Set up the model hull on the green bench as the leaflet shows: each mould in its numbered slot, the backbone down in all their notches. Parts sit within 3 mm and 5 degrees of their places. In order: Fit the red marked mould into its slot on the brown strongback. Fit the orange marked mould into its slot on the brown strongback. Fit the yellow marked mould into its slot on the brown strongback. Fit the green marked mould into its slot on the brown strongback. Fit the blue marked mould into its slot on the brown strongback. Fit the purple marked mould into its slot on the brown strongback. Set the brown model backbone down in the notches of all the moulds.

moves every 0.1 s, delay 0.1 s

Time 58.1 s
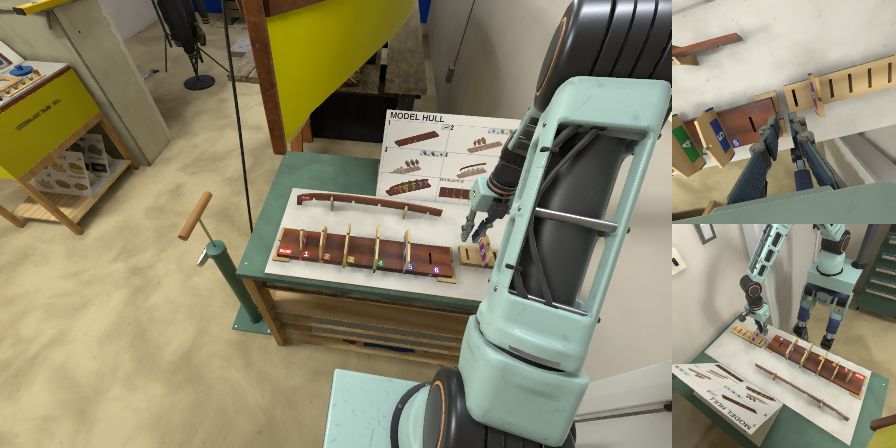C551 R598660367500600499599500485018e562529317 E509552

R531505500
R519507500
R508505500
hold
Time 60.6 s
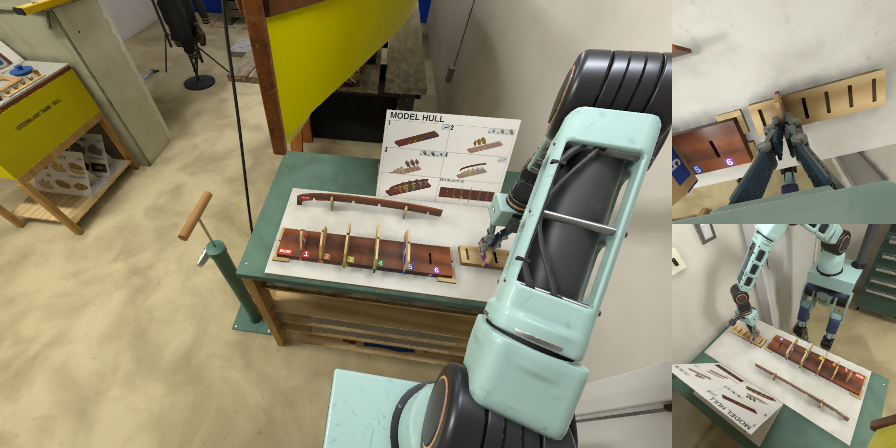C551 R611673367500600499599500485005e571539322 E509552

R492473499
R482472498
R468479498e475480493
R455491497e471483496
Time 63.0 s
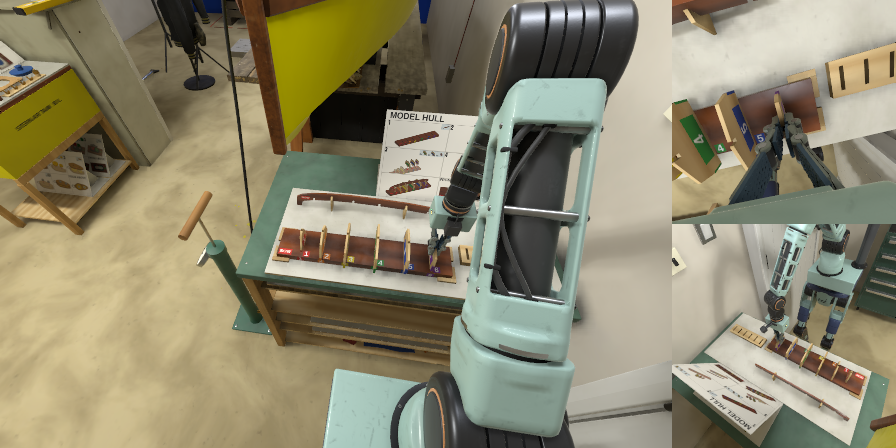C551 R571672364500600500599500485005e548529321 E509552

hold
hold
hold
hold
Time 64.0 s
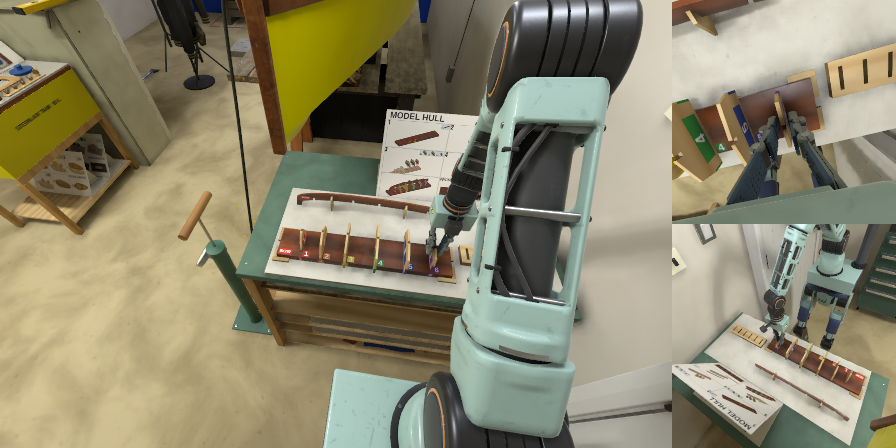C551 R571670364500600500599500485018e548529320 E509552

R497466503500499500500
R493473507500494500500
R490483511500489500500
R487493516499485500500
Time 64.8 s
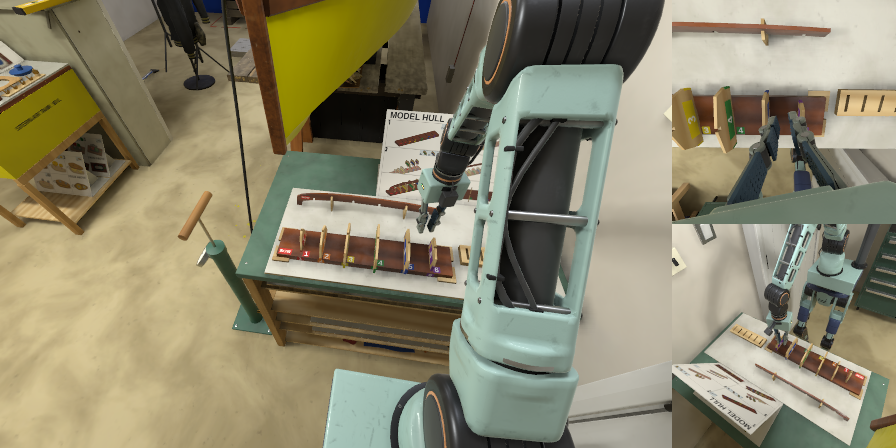C551 R561656375500600499598500519018e544524316 E509552

R482501521500482500500
R482501520501482500500
R482500520501482501500
R483500520500483500500
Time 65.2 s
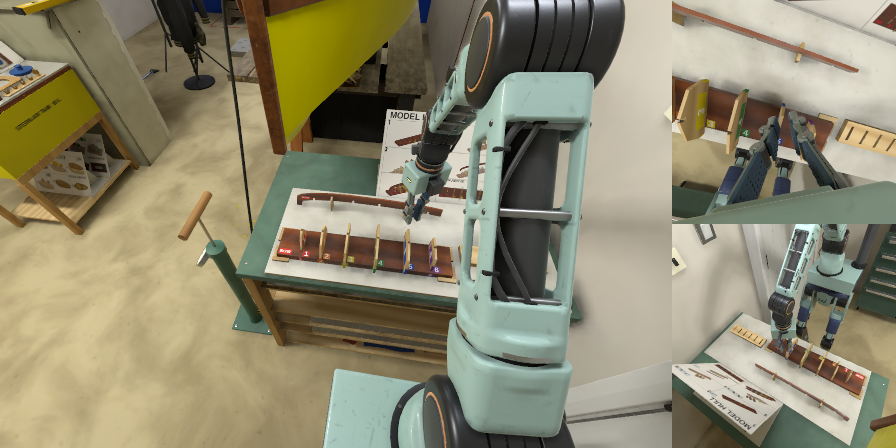C551 R554657383500600499591500543018e542527319 E509552

R483500520500483500500
R481501520500482500500
R482500520501482500500
R482500520501482500500
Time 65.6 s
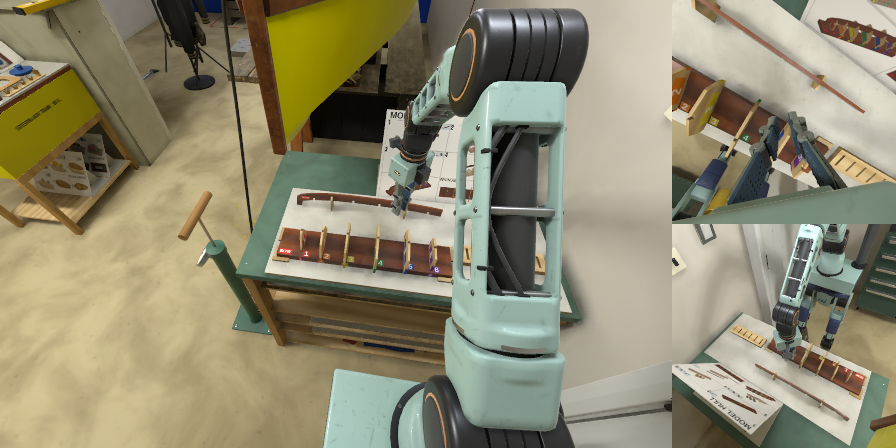C551 R546657393500600499573500568018e541533324 E509552

R483500520500483500500
R482501520500482501500
R482501520501482501500
R483500519501483500500
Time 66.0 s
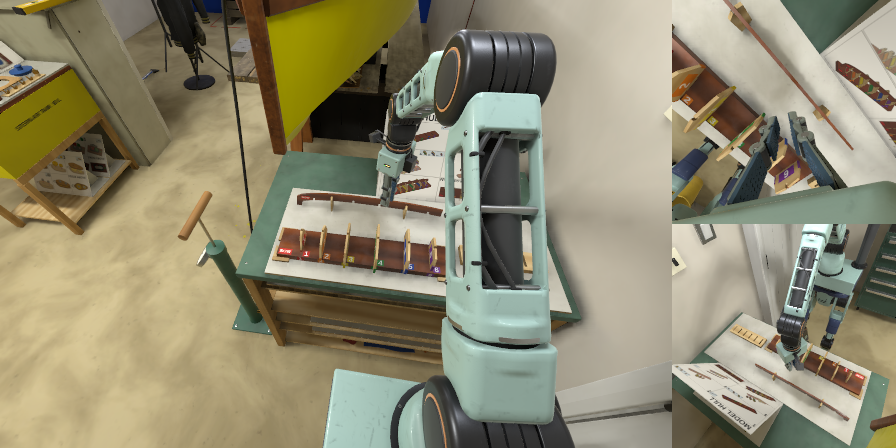C551 R538657402500600499553501585018e540539329 E509552

R482500520500483500500
R481501522500483500500
R481501522501483500500
R483502518501484500500
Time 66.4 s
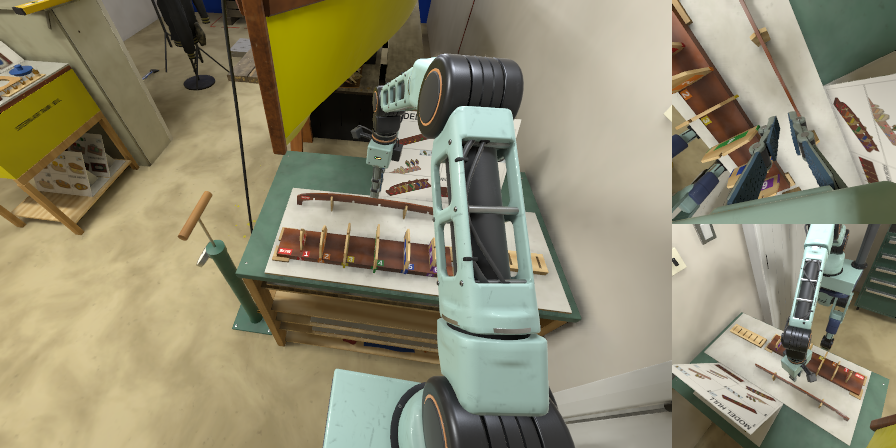C551 R530657411500600499529501596018e537547334 E509552

R488503514500486500500
R494502508500491500500
hold
hold
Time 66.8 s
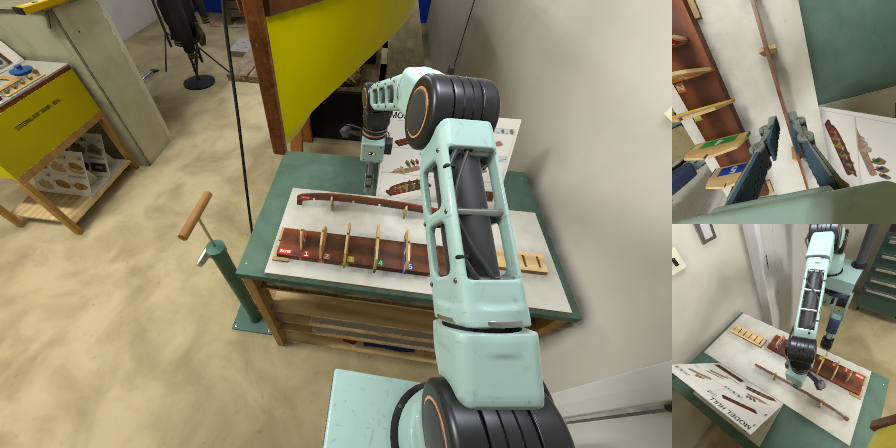C551 R527658415501600499515501599018e536552336 E509552

hold
R500509500
R500519500
R500527500501500500500
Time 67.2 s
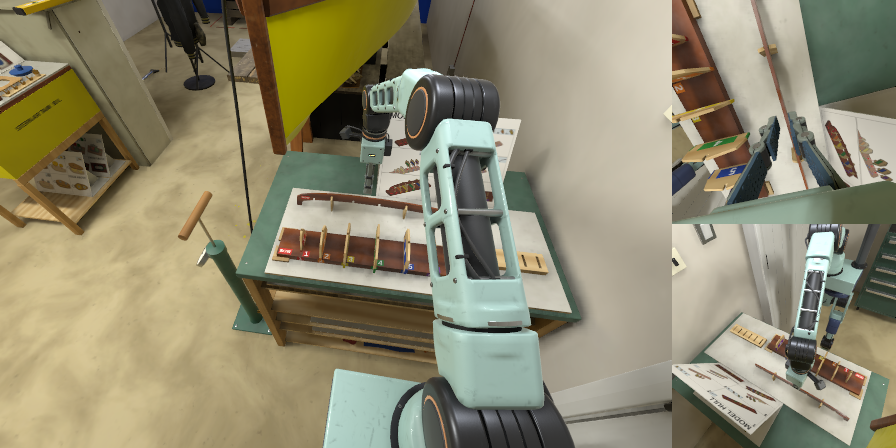C551 R527660415500600499515501599018e536552337 E509552

R500529501
R500526500
R500520501
R500512500
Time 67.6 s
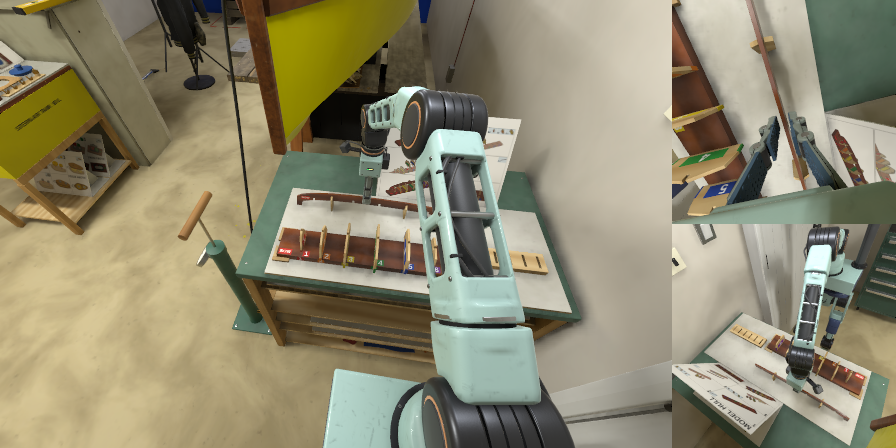C551 R527672415500600500515500599018e536558339 E509552

hold
hold
R500499500500500500482
hold
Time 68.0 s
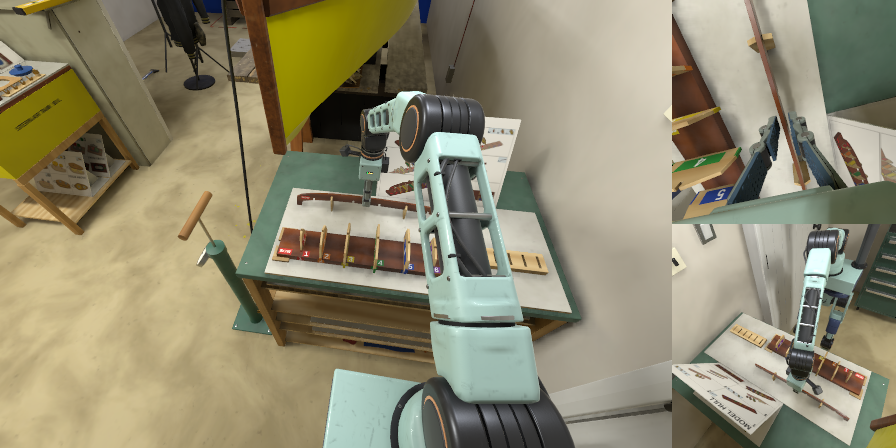C551 R527674415500600500515500599018e536560340 E509552

R500500500
hold
hold
hold
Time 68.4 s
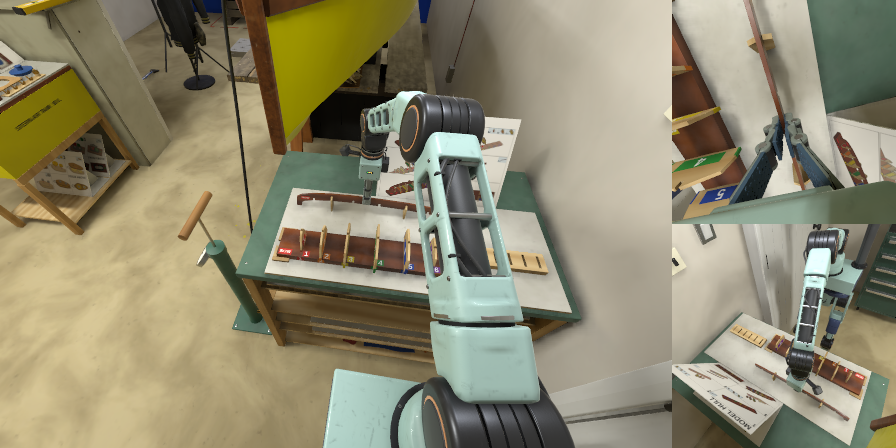C551 R527674415500600500515500599005e536560340 E509552

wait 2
R500492500
R500483499
R499471494
R498467485
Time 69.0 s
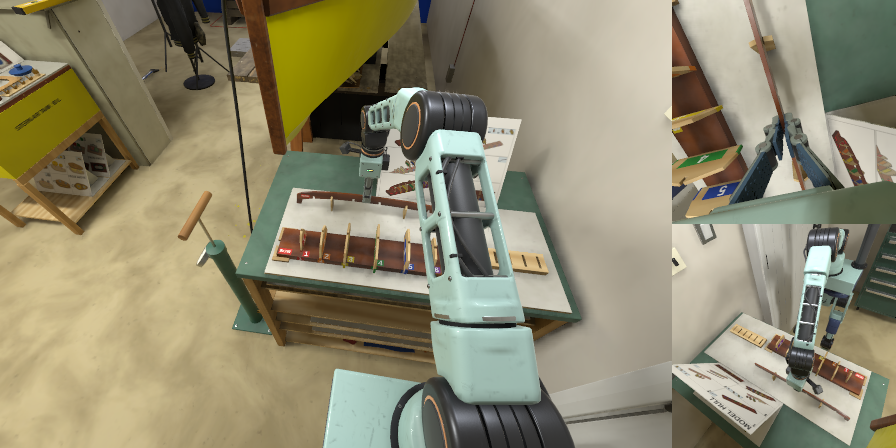C551 R527669415500600500515500599005e536554337 E509552

R496473471
R494483458e496458476
R492488450e495459474
R492490448e496463473
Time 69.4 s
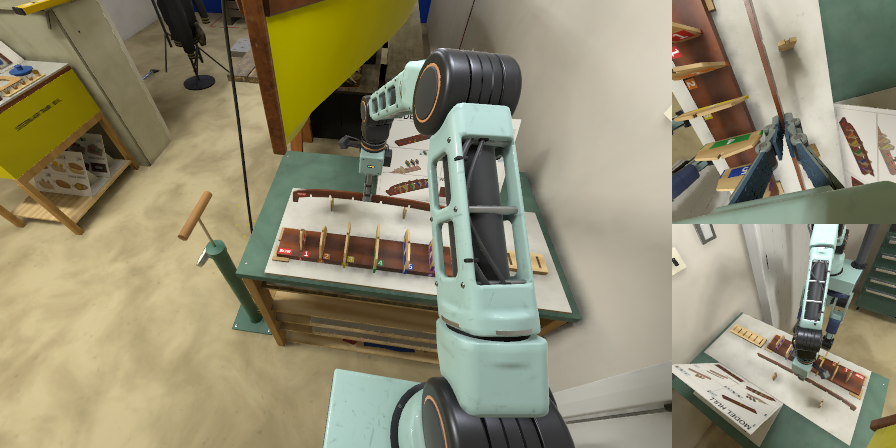C551 R525659403500600501515499599005e536541330 E509552

R492492448
R493493450
R494496459498500500500
R495500468
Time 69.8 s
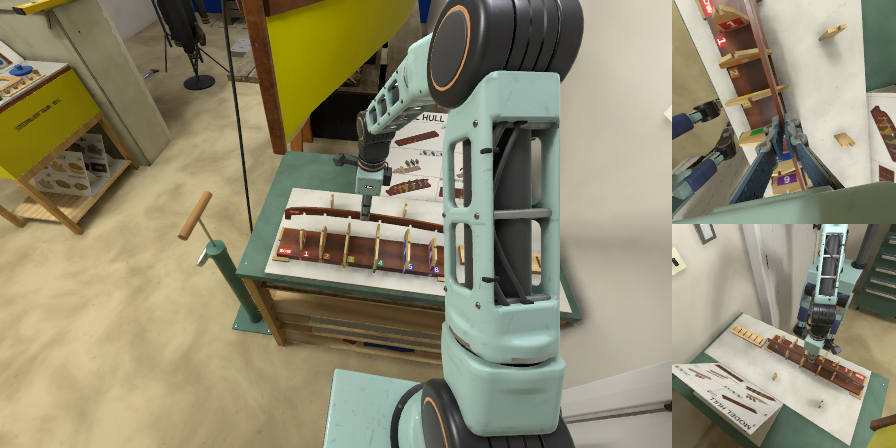C551 R521655379500600501515499599005e534523316 E509552

R497505482
R498509493
R500507499
hold
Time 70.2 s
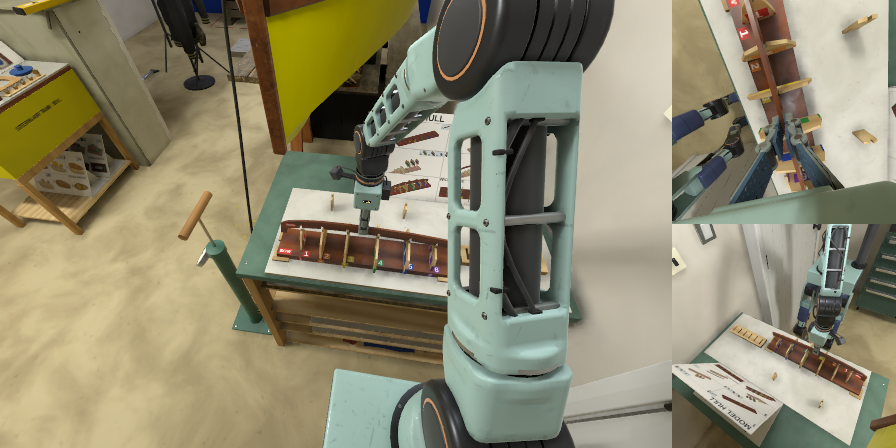C551 R520657372500600500515500599005e534522315 E509552

hold
hold
R500504500
R500507500
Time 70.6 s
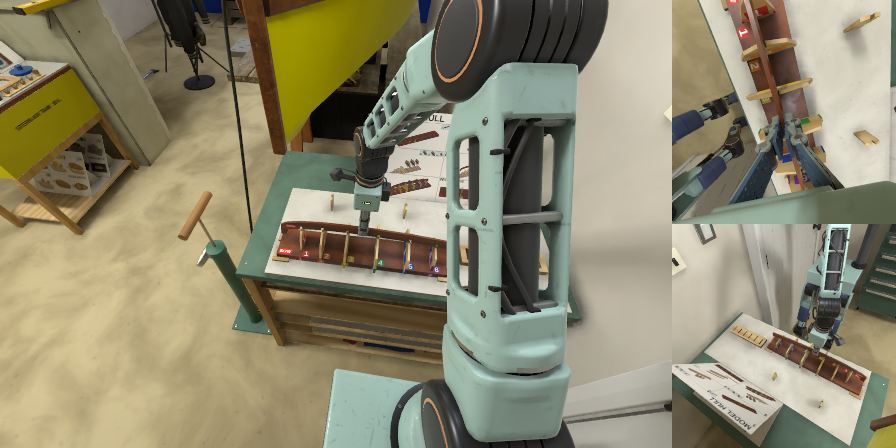C551 R520658372500600499515501599005e534523315 E509552

R500508500501499500500
R500507500
R500507499
R500508500
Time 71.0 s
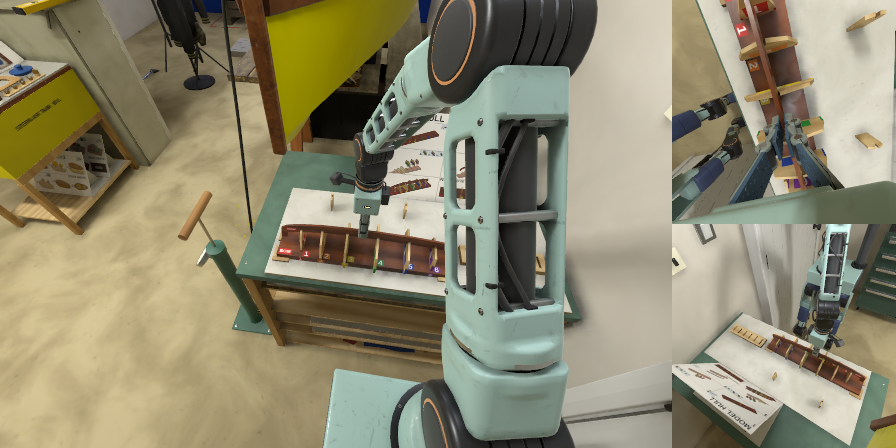C551 R520661372500600500514500599005e533524317 E509552

R500509500
R500510500
R500506500
hold
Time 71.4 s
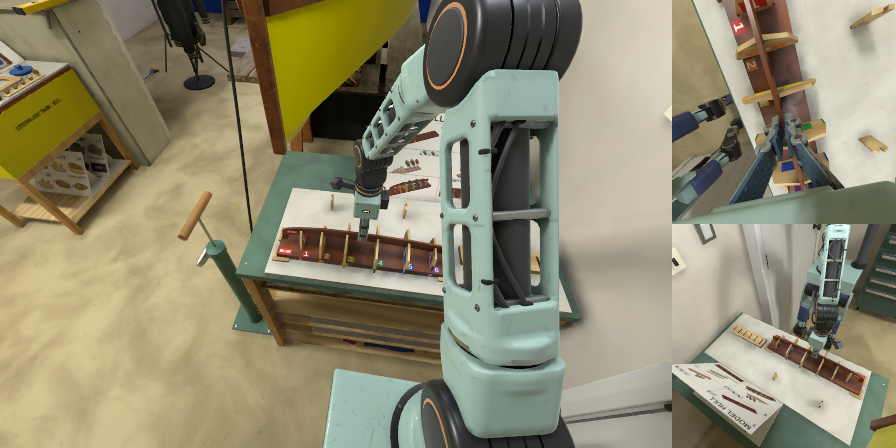C551 R520665372500600500514500599005e533526319 E509552

hold
R500502500500500500520
hold
hold
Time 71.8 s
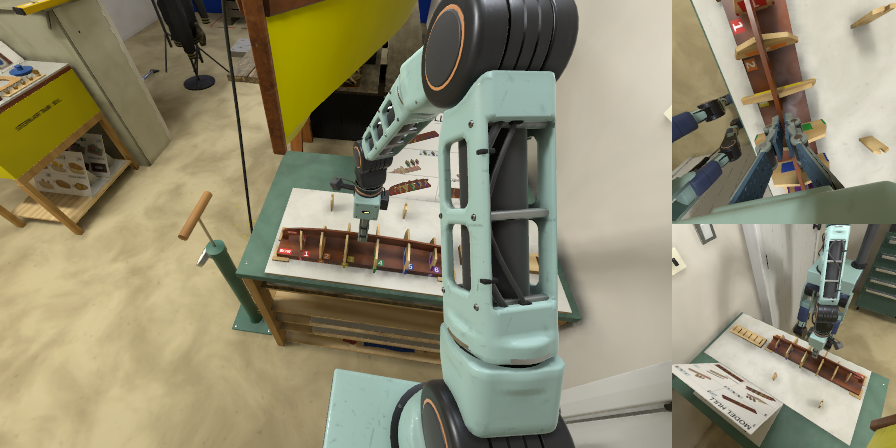C551 R520665372501600500515500599008e533526319 E509552

R500500500
hold
hold
hold
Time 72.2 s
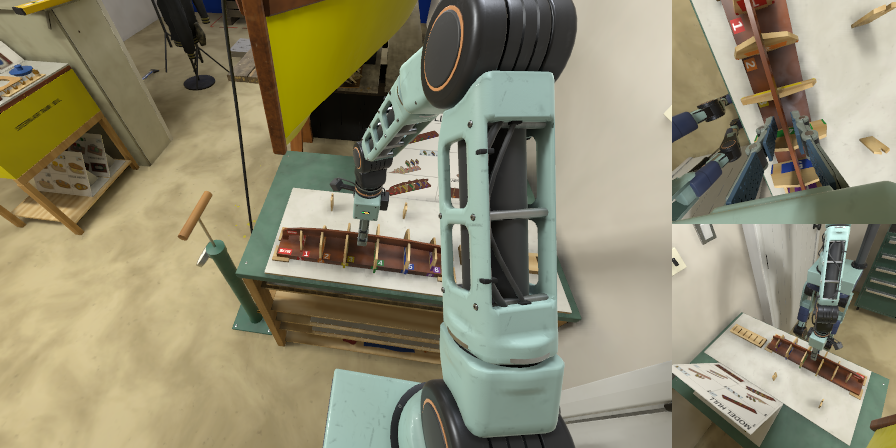C551 R520666372500600500514500599026e533526319 E509552

hold
R500493500500500500534
R500484500
R499473499
R499464496
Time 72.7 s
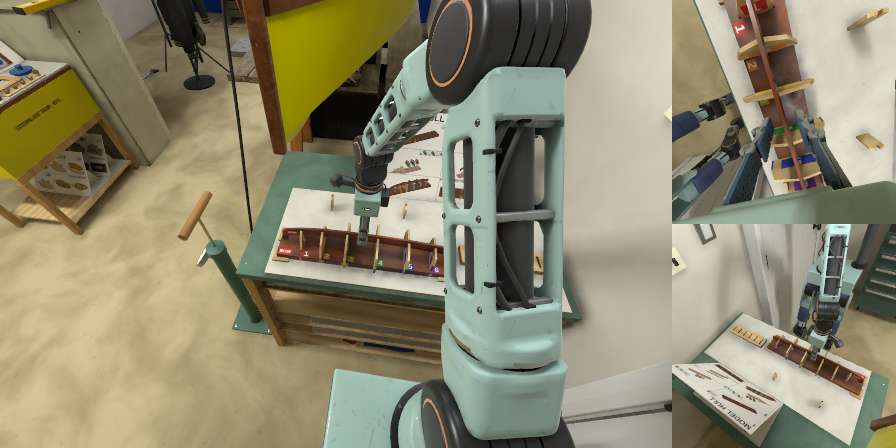C551 R520659372500600500514500599052e534523315 E509552

R498460488
R498461478
R496466473
R496471473
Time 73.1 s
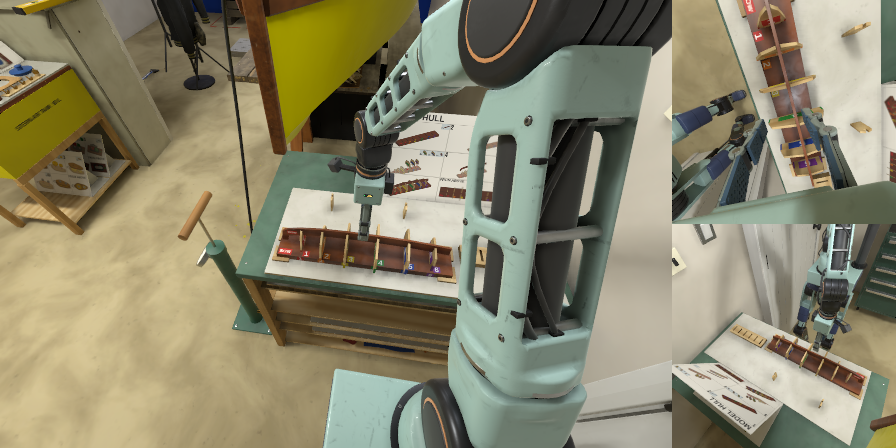C551 R519642364500600501515499599060e535512301 E509552

R496479479
R498487487
R499494494
hold
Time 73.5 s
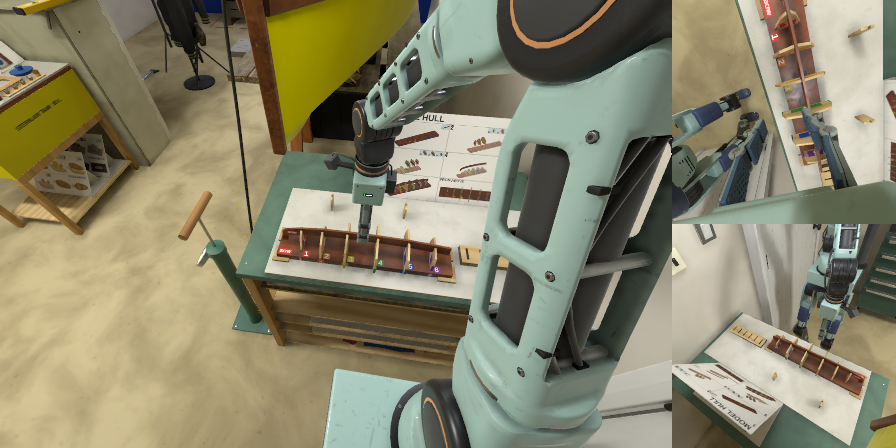C551 R518636357500600501515499599060e535508293 E509552

hold
hold
hold
hold
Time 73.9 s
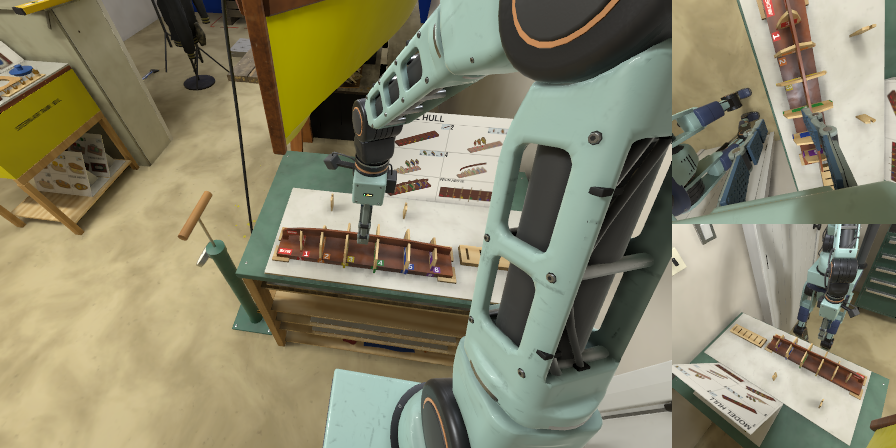C551 R518635357500600500515500599060e535508293 E509552

hold
hold
hold
hold
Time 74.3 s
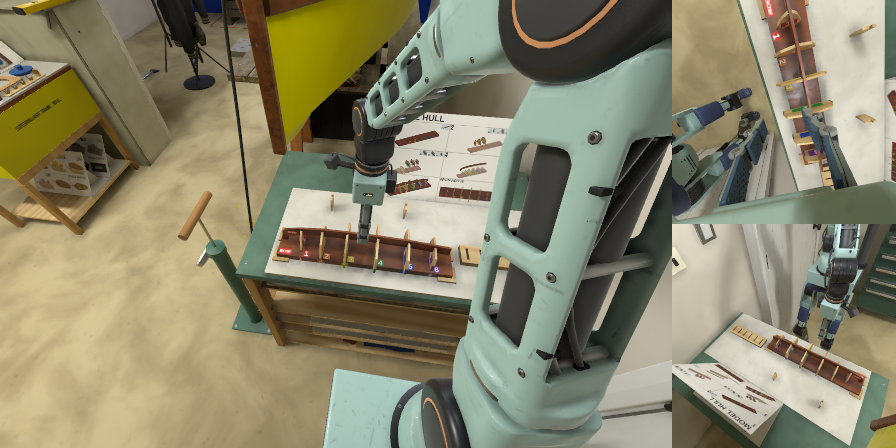C551 R518635357500600500515500599060e535508293 E509552

hold
hold
hold
hold
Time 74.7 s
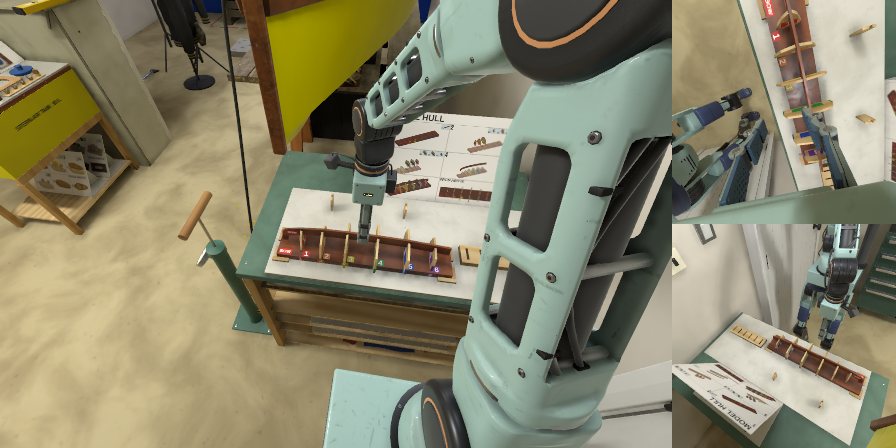C551 R518635357500600500515500599060e535508293 E509552

done
